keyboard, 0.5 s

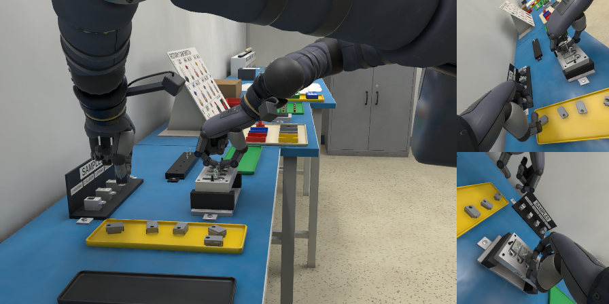R -23 265 877, -8 97 23, -99 -11 12, 0, tips 18 37 106, 19 53 108, 6 45 65, -10 42 57, -22 42 52. L -173 241 730, 0 100 0, 13 0 -99, 10, tips 18 -29 107, 17 -65 108, 6 -44 74, -10 -41 66, -21 -39 59. Base. Camera 331, 0 26 97, 100 1 0

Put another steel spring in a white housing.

R> r7 z6 thumb 0 -7 0 index -1 10 0 middle 0 -1 4 ring 0 -2 4 little 0 0 2
